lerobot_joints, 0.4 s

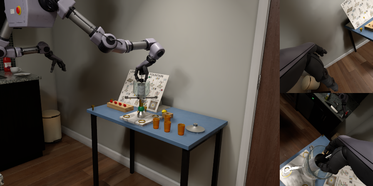R joints 35 28 55 58 -108 -110, 492 -431 275, 1 0 -100, -18 98 0, 35, tips 15 22 124, 23 72 125, 5 72 125, -11 40 66, -27 38 60. L joints -27 24 126 12 -60 16, 346 344 269, 0 0 -100, -100 0 0, 96, tips 15 12 123, 26 -105 124, 5 -106 125, -16 -106 122, -40 -102 103. Torso joints 761. Base. Camera -674 -1414 562, 74 63 -24, 65 -76 1
{"right_j1.pos": 35.4, "right_j2.pos": 28.2, "right_j3.pos": 55.1, "right_j4.pos": 57.5, "right_j5.pos": -108.0, "right_j6.pos": -109.7, "right_grip.pos": 36, "right_thumb_x.pos": 14.8, "right_thumb_y.pos": 21.8, "right_thumb_z.pos": 123.9, "right_index_x.pos": 22.7, "right_index_y.pos": 71.9, "right_index_z.pos": 125.1, "right_middle_x.pos": 5.0, "right_middle_y.pos": 71.5, "right_middle_z.pos": 125.0, "right_ring_x.pos": -11.3, "right_ring_y.pos": 39.8, "right_ring_z.pos": 65.8, "right_little_x.pos": -27.1, "right_little_y.pos": 38.0, "right_little_z.pos": 59.7, "left_j1.pos": -27.0, "left_j2.pos": 23.5, "left_j3.pos": 125.8, "left_j4.pos": 11.5, "left_j5.pos": -60.4, "left_j6.pos": 15.6, "left_grip.pos": 100, "left_thumb_x.pos": 15.0, "left_thumb_y.pos": 12.0, "left_thumb_z.pos": 123.1, "left_index_x.pos": 25.9, "left_index_y.pos": -105.4, "left_index_z.pos": 124.4, "left_middle_x.pos": 5.0, "left_middle_y.pos": -106.2, "left_middle_z.pos": 125.3, "left_ring_x.pos": -16.1, "left_ring_y.pos": -106.3, "left_ring_z.pos": 121.7, "left_little_x.pos": -39.7, "left_little_y.pos": -102.0, "left_little_z.pos": 103.2, "t1.pos": 761.0, "forward.pos": 0.0, "left.pos": 0.0, "turn_left.pos": 0.0}

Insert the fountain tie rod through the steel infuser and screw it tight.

{"right_j1.pos": 36.9, "right_j2.pos": 27.5, "right_j3.pos": 53.1, "right_j4.pos": 55.6, "right_j5.pos": -109.8, "right_j6.pos": -112.3, "right_grip.pos": 37, "right_thumb_x.pos": 14.8, "right_thumb_y.pos": 21.8, "right_thumb_z.pos": 123.9, "right_index_x.pos": 22.5, "right_index_y.pos": 71.8, "right_index_z.pos": 125.1, "right_middle_x.pos": 5.0, "right_middle_y.pos": 71.8, "right_middle_z.pos": 125.1, "right_ring_x.pos": -11.3, "right_ring_y.pos": 39.8, "right_ring_z.pos": 65.8, "right_little_x.pos": -27.1, "right_little_y.pos": 38.0, "right_little_z.pos": 59.7, "left_j1.pos": -27.0, "left_j2.pos": 23.6, "left_j3.pos": 125.8, "left_j4.pos": 11.7, "left_j5.pos": -60.4, "left_j6.pos": 15.6, "left_grip.pos": 100, "left_thumb_x.pos": 15.0, "left_thumb_y.pos": 12.0, "left_thumb_z.pos": 123.1, "left_index_x.pos": 25.9, "left_index_y.pos": -105.4, "left_index_z.pos": 124.4, "left_middle_x.pos": 5.0, "left_middle_y.pos": -106.2, "left_middle_z.pos": 125.3, "left_ring_x.pos": -16.1, "left_ring_y.pos": -106.3, "left_ring_z.pos": 121.7, "left_little_x.pos": -39.7, "left_little_y.pos": -102.0, "left_little_z.pos": 103.2, "t1.pos": 761.0, "forward.pos": 0.1, "left.pos": -0.2, "turn_left.pos": 0.0}
